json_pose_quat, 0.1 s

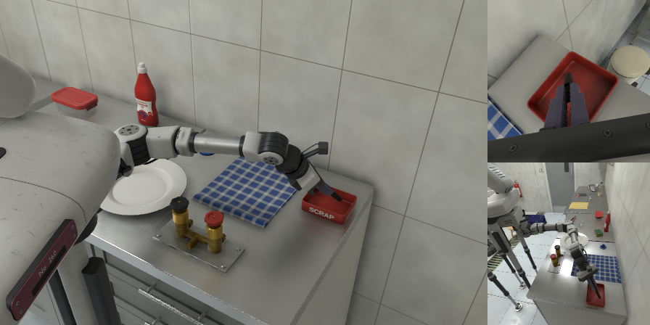R 675 -538 66, 32 -63 -71, -89 -45 1, 7. Base. Camera -333 -499 841, 80 15 -57, 19 -98 1
{"arm": {"position": [0.675, -0.538, 0.066], "rotation": [0.202, 0.789, -0.481, 0.324], "gripper": 0.007}, "base": [0.000, 0.000, 0.000]}

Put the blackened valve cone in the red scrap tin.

{"arm": {"position": [0.675, -0.538, 0.061], "rotation": [0.203, 0.788, -0.481, 0.325], "gripper": 0.000}}
